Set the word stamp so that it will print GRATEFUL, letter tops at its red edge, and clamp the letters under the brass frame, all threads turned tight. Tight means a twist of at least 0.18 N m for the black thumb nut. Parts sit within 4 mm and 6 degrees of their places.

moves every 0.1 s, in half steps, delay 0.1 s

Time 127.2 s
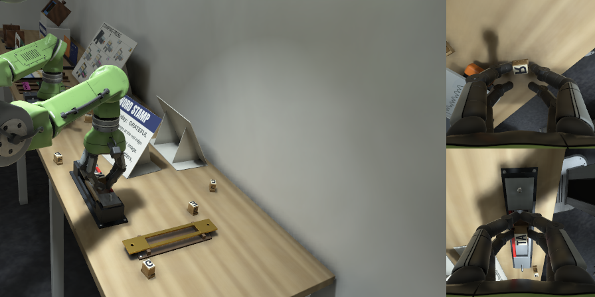C526 R451633450500600500417500445000t518493646i518506646m482518647r482482647e425570377 L382643546500600500470500405028t518523646i518478646m482479646r482522646e362582471

L500498498500502502500t500495500i500505500m500506500r500495500
Lt500495500i500505500m500505500r500495500
Lt500501500i500501500m500505500r500496500
Lt500501499i500500499m500505500r500495500
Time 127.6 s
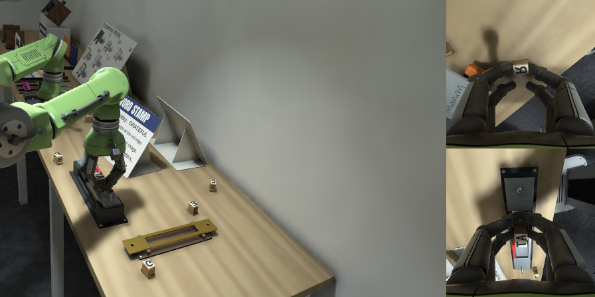C526 R451633450500600500417500445000t518493646i518506646m482518647r482482647e425570377 L382643546500600500469500405021t518519647i518481647m482486647r482516646e363582471

Lm500505500r500495500
Lm500505500
Lm500506500r500495500
Lm500505500r500495500
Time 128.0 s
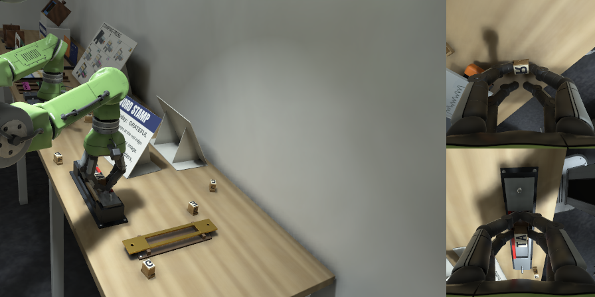C526 R451633450500600500417500445000t518493646i518506646m482518647r482482646e425570377 L382643545500600500469500405023t518520646i518481646m482491647r482512646e363582471

Lr500495500
Lr500495500
Lt500498499i500504499m500505497r500496498
Lt500494498i500510497m500511495r500491495
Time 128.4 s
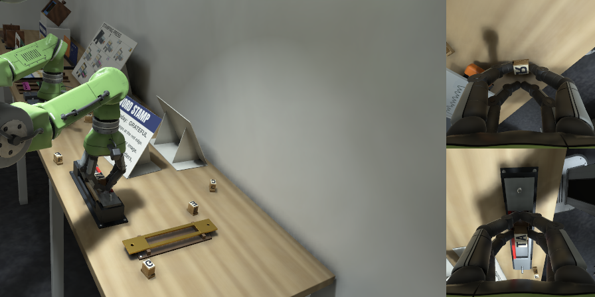C526 R451633450500600500417500445000t518493646i518506646m482518647r482482646e425570377 L382643546499600500469500405023t518520646i518481646m482494647r482508647e362582471

Lt500490497i500515495m500516492r500486493
Lr500486493
Lt500490497m500515492
hold
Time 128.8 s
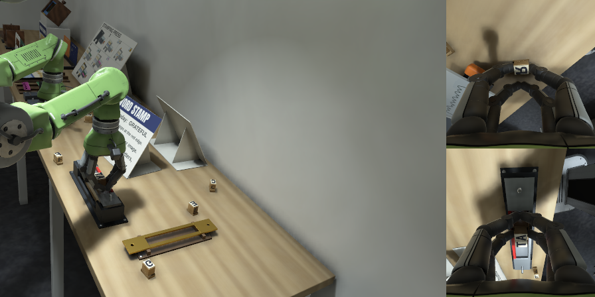C526 R451633450500600500417500445000t518493646i518506646m482518647r482482646e425570377 L382643546499600500469500405019t518518646i518483646m482496646r482507646e362582471

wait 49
L500472498
Rt500497500i500502500m500497499r500503499 L503444493500504500500
Rt500490501i500511501m500502500r500498500 L519428473500528500500
Rt500485501i500516501m500505500r500495500 L536432447500556500500
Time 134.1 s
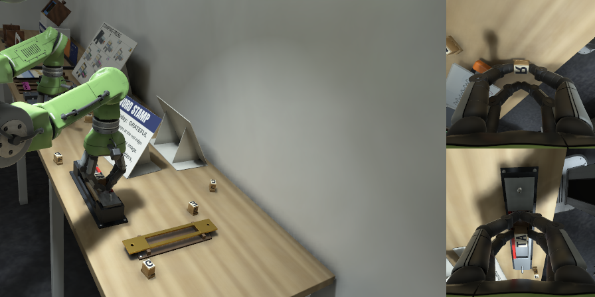C526 R451633450500600500417500445000t518491646i518507646m482519647r482482646e425570377 L383636545500600500466500406019t518518646i518483646m482496646r482507646e363581471

Rt500487501i500515501m500505500r500495500 L553450423500580500500
Rr500496500 L563472411498596500500
L567486404498604500500
L567488404498604498500
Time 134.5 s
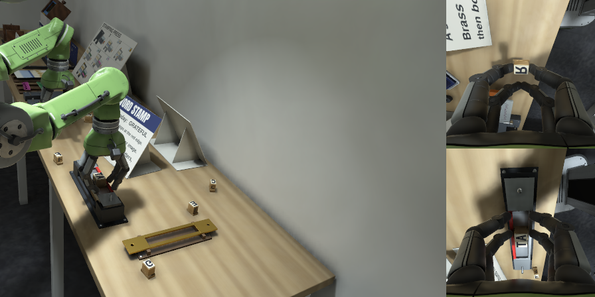C526 R451634450500600500417500445029t518477647i518522647m482523647r482477647e425570377 L393628530499600501420500439019t518518646i518483646m482496646r482507646e362578462

L565488404498604498500
L565488404498606500500
L565490404498606500500e484480475
R500496498t500498500i500502500m500502500r500498500 L565490404498606500500
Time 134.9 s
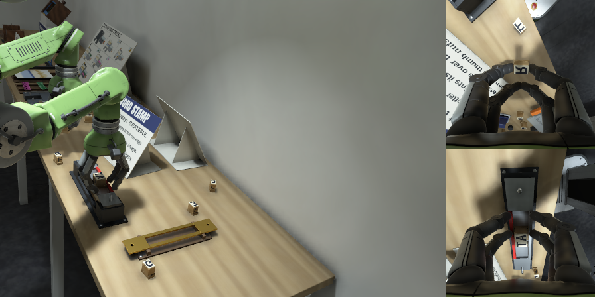C526 R451634450500600500417500445031t518477647i518523647m482524647r482476647e425570377 L407625511499600501400499508019t518518646i518483646m482496646r482507646e358576453

R500476498t500495500i500505500m500504500r500496500 L567488404498606498500
R506456499500494500500 L567490404498606498500
R533442501500470500500 L565490404498604498500
R564450503500442500500 L565488404498604500500
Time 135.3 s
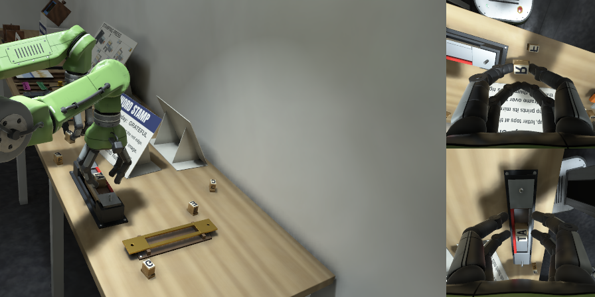C526 R453626450500600500421500438040t518472647i518528647m482527647r482473647e426567378 L422623490500600501438499579019t518518646i518483646m482496646r482507646e356573451

R589476504500422500500e517494539 L567488404498606500500
R601500503500410500500 L567488404496606501500
R607512504500406498500 L567490404496606499500
R607512504500404498500 L567488404498606498500
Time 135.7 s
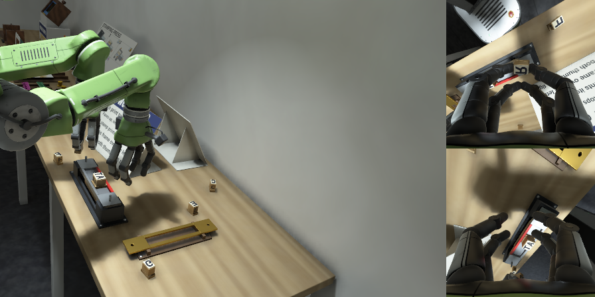C526 R473624451499600500469500405040t518472647i518528647m482528647r482472647e430565387 L436620471499600501507499600019t518518646i518483646m482496646r482507646e362570453

R607514504500404498500 L567488402498606498500
R605514502502406498500 L563490405498604500500
R603514503502406498500e529496522 L561504411498596498500e553478491
R599518503502410498500 L553522421498584498500
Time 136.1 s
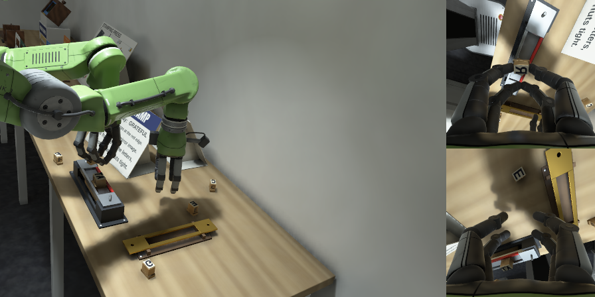C526 R492627451499600500527500404040t518472647i518528647m482528647r482472647e438563394 L447619454499600501565500576019t518518646i518483646m482496646r482507646e370568452

R575530504500432500500 L532542448498556498500
R546538504500458498500 L513552477498528498500
R519532502502478498500 L503544493
R502516502 L497524497
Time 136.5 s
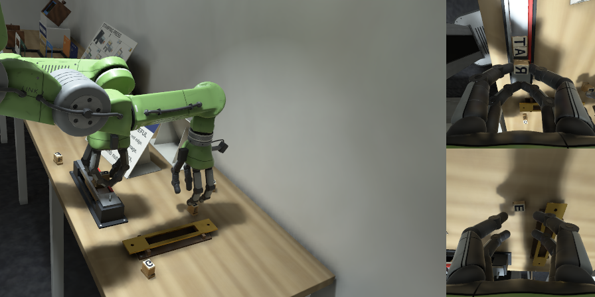C526 R506633452499600499564500423040t518472647i518528647m482528647r482472647e449563401 L454628445499600501587501550019t518518646i518483646m482496646r482507646e377567450

R496506499 L495508497
L496502499
hold
hold
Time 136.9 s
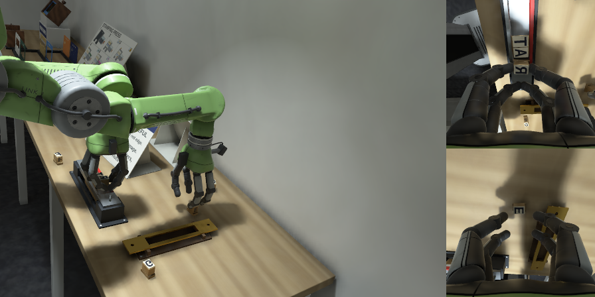C526 R506635452500600500566500425040t518472647i518528647m482528647r482472647e449564401 L454630445500600500587500550019t518518646i518483646m482496646r482507646e377569450

hold
hold
hold
hold
L496498499
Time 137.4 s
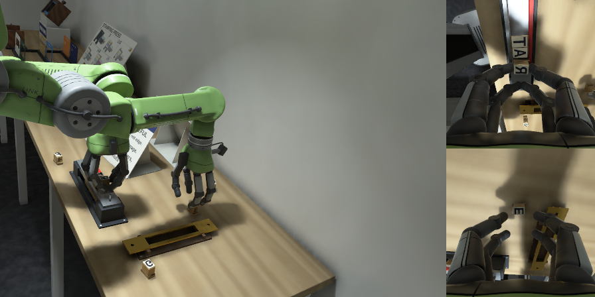C526 R506635452500600500566500424040t518472647i518528647m482528647r482472647e449564401 L454630445500600500587500550019t518518646i518483646m482496646r482507646e377569450

hold
L496500501
hold
hold
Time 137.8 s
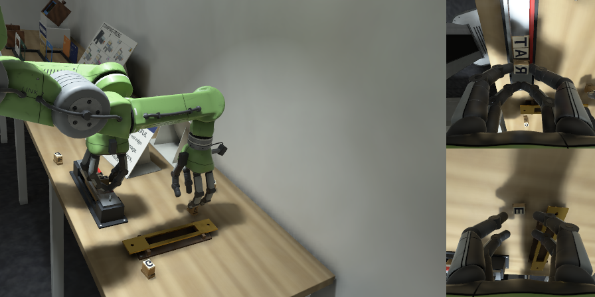C526 R506635452500600500566500424040t518472647i518528647m482528647r482472647e449564401 L453630445500600500587500550019t518518646i518483646m482496646r482507646e377569450

hold
R496514501500502498500t500503499i500497499m500497499r500502499 L497500503500492500500
R496530501t500507498i500491498m500492498r500508498 L495504507500486500500
R496536501500502500500t500502500i500498500m500498500r500501500 L495508507500488500500
R498532502t500505499i500493499m500494499r500506499 L497510503
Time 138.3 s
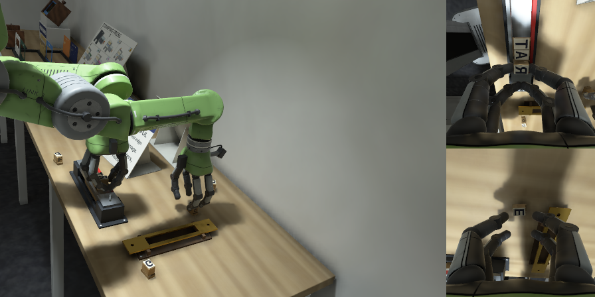C526 R506638452500600500565500424035t518474646i518525646m482525646r482475646e449565401 L453630446500600500584500554019t518518646i518483646m482496646r482507646e376569450

R498524500t500499501i500502501m500502501r500498501 L498510500
R498516498 L498510500
L498506498
hold
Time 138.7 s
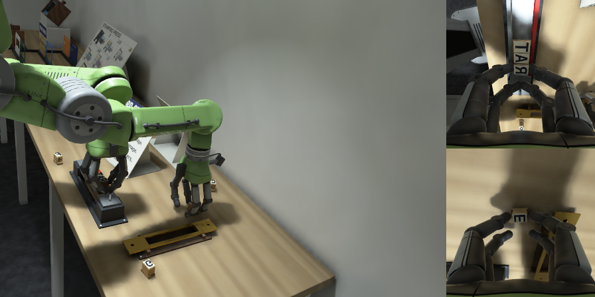C526 R506643452500600500565500424031t518476647i518523647m482523646r482476646e449567402 L453632446500600500583500556019t518518646i518483646m482496646r482507646e376570450

Rt500499500
Rt500503500i500497500m500497500r500502500
Rt500506500i500495500m500495500r500504500
Ri500495500
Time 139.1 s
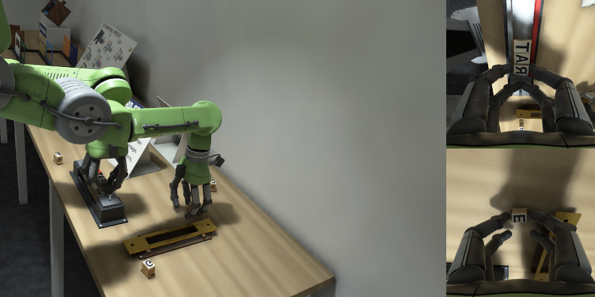C526 R506644452500600500565500424031t518477647i518523647m482523647r482476646e449567402 L453633446500600500583500556019t518518646i518483646m482496646r482507646e376570450

Rt500506500i500494500m500495500r500504500
Rt500506500i500495500m500495500r500504500
Rt500501500i500499500m500495500r500504500
Rm500495500r500504500
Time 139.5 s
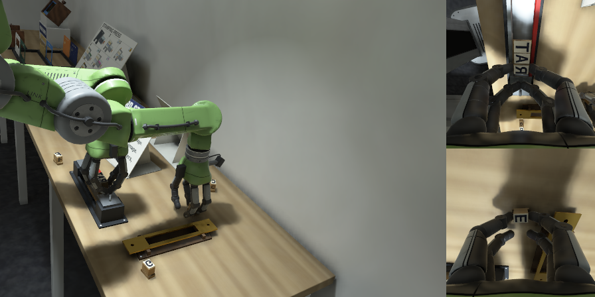C526 R506644452500600500565500424021t518483647i518520647m482517647r482481646e449567402 L453633446500600500583500556019t518518646i518483646m482496646r482507646e376570450

Rm500495500r500504500
Rm500495500r500504500
Rm500495500r500504500
Rm500495500r500504500
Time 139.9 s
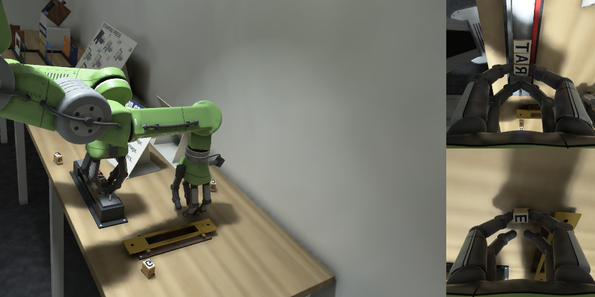C526 R506644452500600500565500424022t518482647i518520647m482512647r482485646e449567402 L453633446500600500583500556019t518518646i518483646m482496646r482507646e376570450

Rm500495500r500504500
Rm500495500r500504500
Rm500496500r500504500
Rr500504500
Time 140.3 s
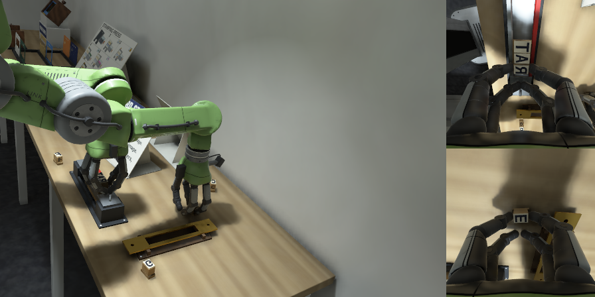C526 R506644452500600500565500424022t518482647i518520647m482506647r482490646e449567402 L453633446500600500583500556019t518518646i518483646m482496646r482507646e376570450

Rr500505500
Rr500505500
Rt500505498i500494498m500494497r500504498
Rt500509497i500488496m500489495r500509495
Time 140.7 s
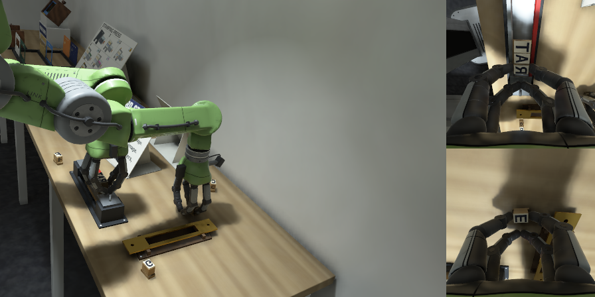C526 R506644452500600500565500424022t518482647i518520647m482506647r482493647e449567402 L453633446500600500583500556019t518518646i518483646m482496646r482507646e376570450

Rt500512495i500483493m500483491r500514492
Rt500511496i500483494m500484492
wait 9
Lt500495498i500507498m500508497r500493497
Lt500499500i500501500m500501500r500499500
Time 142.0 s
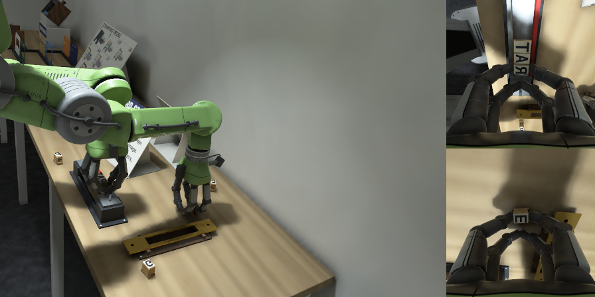C526 R506644452500600500565500424019t518484646i518518646m482504646r482493646e449567402 L453633446500600500583500556019t518518646i518483646m482496646r482507646e376570450

Lt500501500i500499500m500499500r500501500
Lt500502500i500499500m500499500r500502500
Lt500502499i500498499m500498499r500502499
Lt500503500i500497500m500497500r500502500
Lt500507500i500493500m500489500r500511500
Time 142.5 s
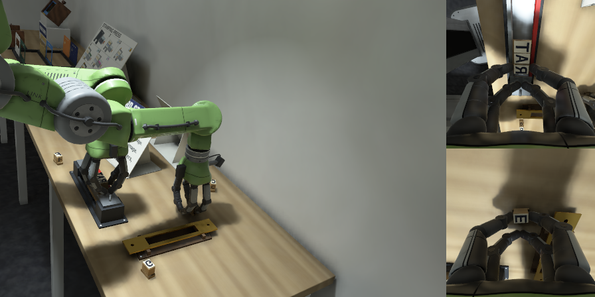C526 R506644452500600500565500424019t518484646i518518646m482504646r482493646e449567402 L453633446500600500583500556024t518521646i518481646m482494646r482510646e376570450

Lt500505500i500495500m500484500r500513500
Lt500502500i500497500m500486500
Lt500498500i500501500
hold
